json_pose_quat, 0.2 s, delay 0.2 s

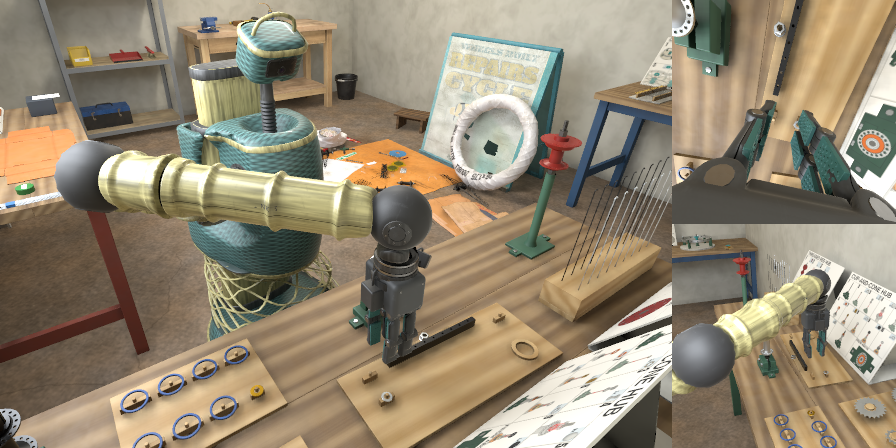R 783 -280 106, 1 1 -100, 97 -23 1, 32. Base. Camera 1081 -671 622, -63 58 -52, 67 74 0
{"arm": {"position": [0.783, -0.280, 0.106], "rotation": [0.001, -0.785, -0.620, -0.006], "gripper": 0.032}, "base": [0.000, 0.000, 0.000]}

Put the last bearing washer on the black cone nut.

{"arm": {"position": [0.811, -0.312, 0.062], "rotation": [-0.001, -0.785, -0.619, -0.008]}}
